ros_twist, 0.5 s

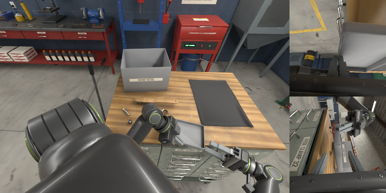R 467 32 1065, -29 96 0, 0 0 100, 52. L 383 133 1077, 34 -55 -77, 85 52 0, 3. Camera 109 61 1619, 46 51 -73, 74 -67 0

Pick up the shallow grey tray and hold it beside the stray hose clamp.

right_twist: {linear: {x: -0.009, y: 0.034, z: 0.000}, angular: {x: 0.00, y: 0.00, z: 0.00}}
right_gripper: {position: 0.052}
left_twist: {linear: {x: 0.000, y: -0.001, z: 0.000}, angular: {x: 0.00, y: 0.00, z: 0.00}}
left_gripper: {position: 0.000}
